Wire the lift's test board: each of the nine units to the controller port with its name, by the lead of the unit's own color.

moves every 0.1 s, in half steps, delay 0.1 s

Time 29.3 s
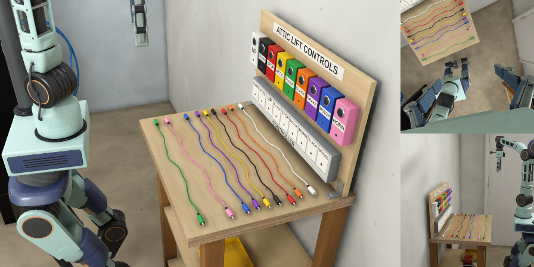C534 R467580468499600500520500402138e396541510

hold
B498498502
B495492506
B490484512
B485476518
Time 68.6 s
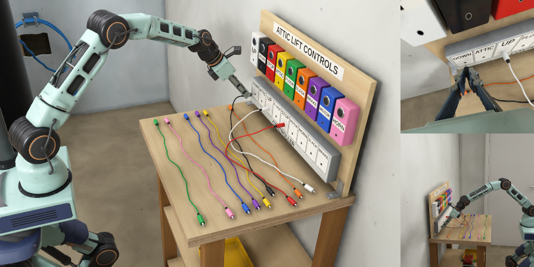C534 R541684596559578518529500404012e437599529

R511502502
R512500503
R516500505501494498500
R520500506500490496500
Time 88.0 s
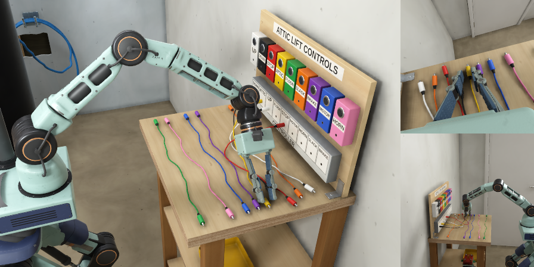C534 R546700474520578441406499466024e453606514

R502506501502500501490
R502504501502500501485
hold
hold
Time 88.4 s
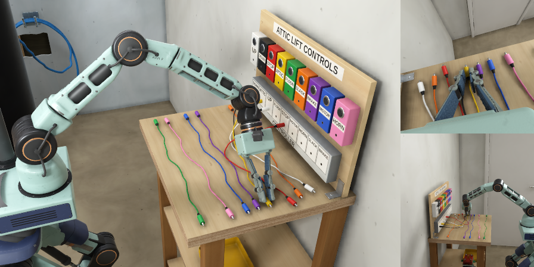C534 R546701473520579442406499466013e453606514

hold
hold
R494492501
R484468502
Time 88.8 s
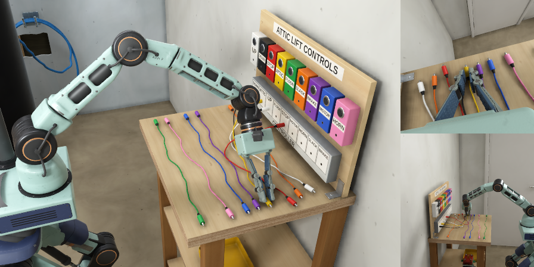C534 R546701473520579442406499466012e453606514

R462446499500496500500
R436436499500492500500
R417442499500484500500
R405452496500476500500
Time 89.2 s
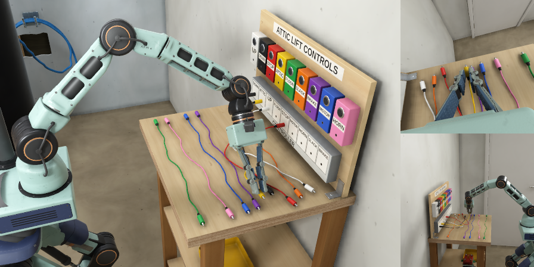C534 R538691474522579443407499463012e444596513

R401462502499470502500
R401466520499466502500
R409464541499464502500
R422460557501466503500
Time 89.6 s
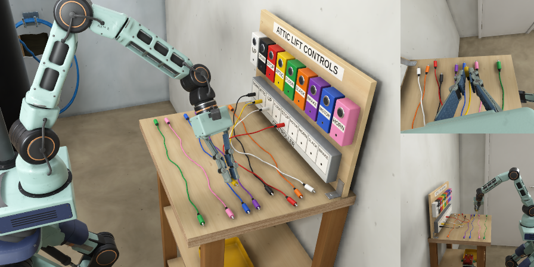C534 R517682475536578449418500443012e419578505

R434458572501466503500
R444458583499466502500
R452458588499464502500
R461460594499464502500
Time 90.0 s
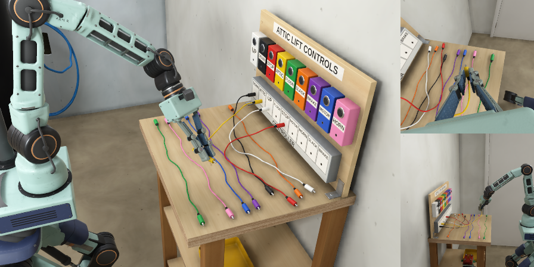C534 R502673490548579461436500423012e399571492

R468460596499464502500
R475460601499464502500
R486460603502464501500
R497462600502462501500
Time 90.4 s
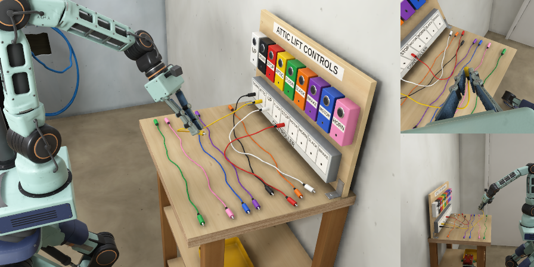C534 R495664511556579474459499409012e390570484

R517466599502462501500
R539470594500462500500
R561478582500462500500
R581486567501462498500
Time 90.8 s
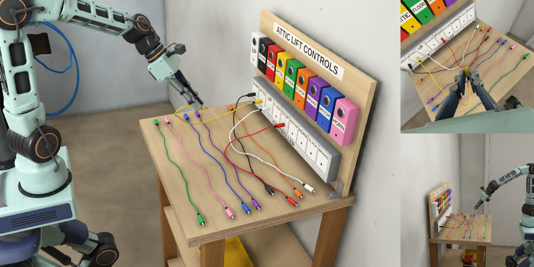C534 R498657532560579491486499401012e392570487

R595492552501462498500
R600498544501464498500
R605500540502464497500
R605502537502468497500
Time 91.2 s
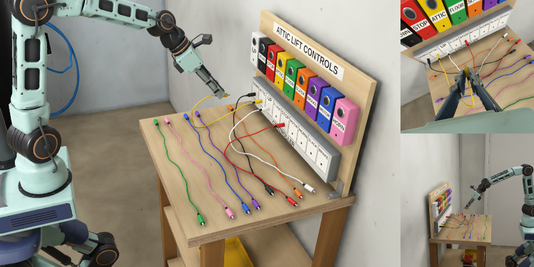C534 R517655545560580508514499401012e402572498

R602504533501476498500
R596506532501486498500
R584508528501494498500
R570506521
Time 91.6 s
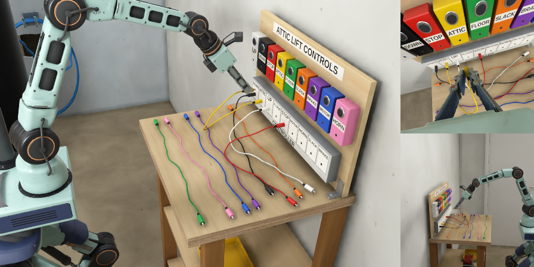C534 R538656553557580519532499405012e419578506

R552506515
R537504510
R523504505
hold
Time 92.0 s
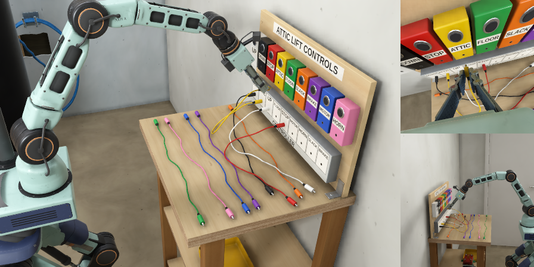C534 R550657557558579519533499406012e430585510

hold
hold
hold
hold
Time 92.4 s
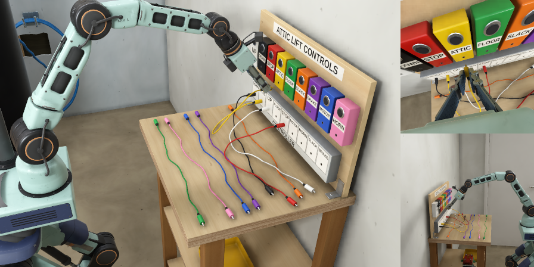C534 R551657557558579520533499405012e431585511

R503486499
R506476502500498500500
R511476502
R513486501
